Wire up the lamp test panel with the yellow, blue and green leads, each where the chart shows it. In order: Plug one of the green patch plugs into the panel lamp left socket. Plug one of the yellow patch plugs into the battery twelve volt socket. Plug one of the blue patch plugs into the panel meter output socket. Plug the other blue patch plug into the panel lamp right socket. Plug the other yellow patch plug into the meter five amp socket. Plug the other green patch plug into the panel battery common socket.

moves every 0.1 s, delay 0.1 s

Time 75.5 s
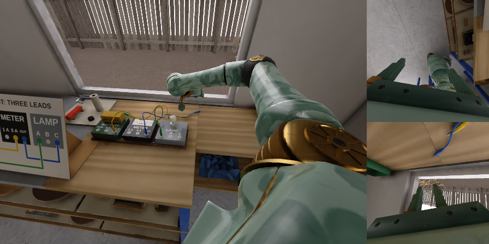C541 R524602416553562558416530545026e555543353 L376551230505600496562500578110e400504165 E448541

R505510504498513512500
R504509504498513513500
R503509504497512513500
R502510503497511513500
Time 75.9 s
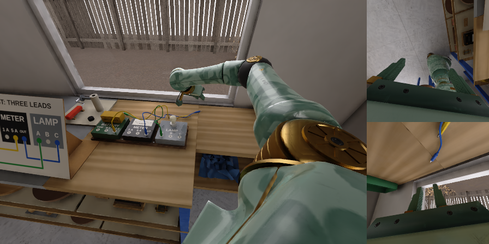C541 R526606418551572547421518559026e554543353 L376551230505600496562500578110e400504165 E448541

R502511503498511513500
R502513505498511513500
R501516506498511512500
R501519506498508510500
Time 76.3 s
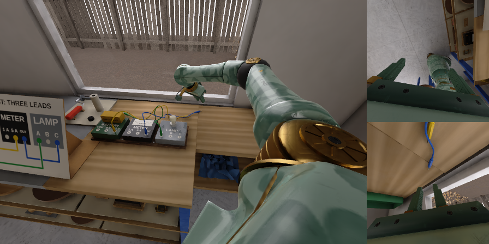C541 R526611420543583535431506572026e553545353 L376551230505600496562500578110e400504165 E448541

R501520507499506508500e492505501
R500516506
R500510504500501502500
R500505501
